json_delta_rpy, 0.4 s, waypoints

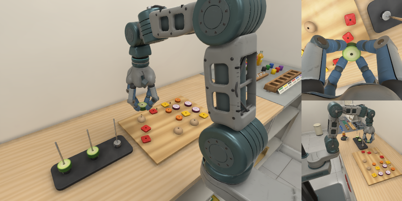R 579 20 158, 0 0 -100, 96 28 0, 35, tips 0 -28 157, 27 0 157, 0 26 157, -26 0 157. Base. Camera 115 343 516, 67 -53 -52, -62 -78 -1

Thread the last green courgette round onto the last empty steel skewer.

{"arm": {"position": {"x": -3.2, "y": 126.6, "z": 17.9}, "rotation": {"roll": 0.2, "pitch": 0.2, "yaw": 0.1}, "grip": 0.13, "thumb": {"thumb_x": 0.0, "thumb_y": 10.8, "thumb_z": -4.2}, "index": {"index_x": -18.5, "index_y": 0.0, "index_z": -8.3}, "middle": {"middle_x": 0.0, "middle_y": -17.6, "middle_z": -7.4}, "ring": {"ring_x": 18.5, "ring_y": 0.0, "ring_z": -8.3}}}
